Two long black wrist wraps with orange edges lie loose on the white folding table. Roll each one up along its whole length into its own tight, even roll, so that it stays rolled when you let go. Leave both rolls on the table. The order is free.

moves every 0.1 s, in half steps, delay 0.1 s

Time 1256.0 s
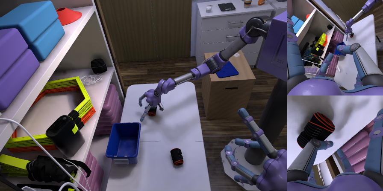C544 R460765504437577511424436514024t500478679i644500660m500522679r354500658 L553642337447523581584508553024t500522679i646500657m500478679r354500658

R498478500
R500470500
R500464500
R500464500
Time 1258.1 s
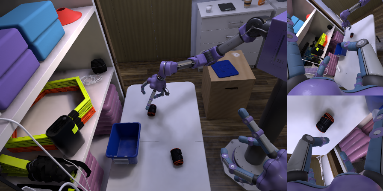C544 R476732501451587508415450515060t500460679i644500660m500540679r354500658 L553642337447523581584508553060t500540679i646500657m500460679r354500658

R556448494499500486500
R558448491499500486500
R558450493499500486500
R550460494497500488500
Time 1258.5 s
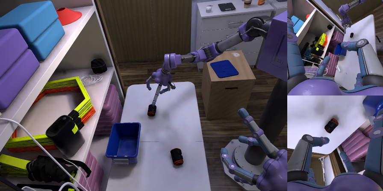C544 R489722499459591507411458515060t500460679i644500660m500540679r354500658 L553642337447523581584508553060t500540679i646500657m500460679r354500658

R536470495497500490500
R520486498
hold
hold
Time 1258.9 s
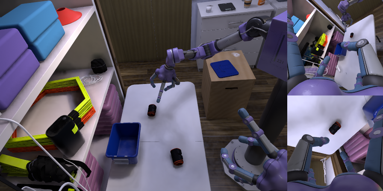C544 R495716499463593506409462516060t500460679i644500660m500540679r354500658 L553642337447523581584508553060t500540679i646500657m500460679r354500658

hold
hold
hold
hold
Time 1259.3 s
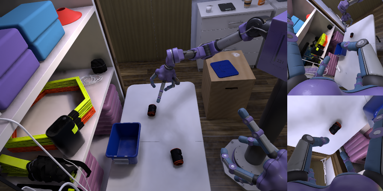C544 R495717499463593506409463516060t500460679i644500660m500540679r354500658 L553642337447523581584508553060t500540679i646500657m500460679r354500658

hold
hold
hold
hold
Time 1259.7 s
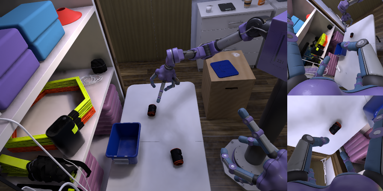C544 R495717499463593506408463516060t500460679i644500660m500540679r354500658 L553642337447523581584508553060t500540679i646500657m500460679r354500658

done
